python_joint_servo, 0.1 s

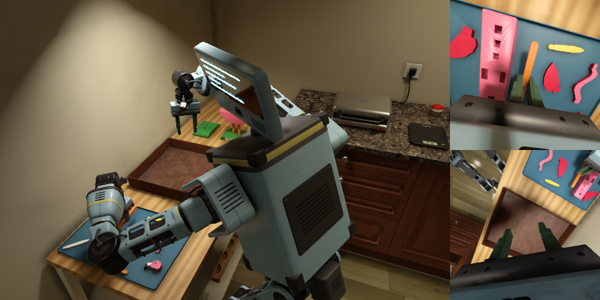R joints 137 3 -83 74 -65 100 -79, 456 57 359, -8 9 -99, 42 91 5, 55. L joints 71 64 -47 102 78 -91 145, 481 387 73, 4 -12 -99, -91 -42 1, 11. Torso joints 424. Base. Camera -485 662 1010, 63 -54 -56, -67 -74 -3
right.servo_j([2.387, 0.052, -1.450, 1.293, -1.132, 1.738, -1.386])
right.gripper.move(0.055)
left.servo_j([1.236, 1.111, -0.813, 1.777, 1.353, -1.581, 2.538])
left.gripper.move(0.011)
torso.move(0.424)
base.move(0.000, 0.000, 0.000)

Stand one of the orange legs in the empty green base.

right.servo_j([2.371, 0.096, -1.485, 1.243, -1.070, 1.693, -1.151])
right.gripper.move(0.032)
left.servo_j([1.281, 1.097, -0.795, 1.812, 1.471, -1.561, 2.545])
left.gripper.move(0.000)
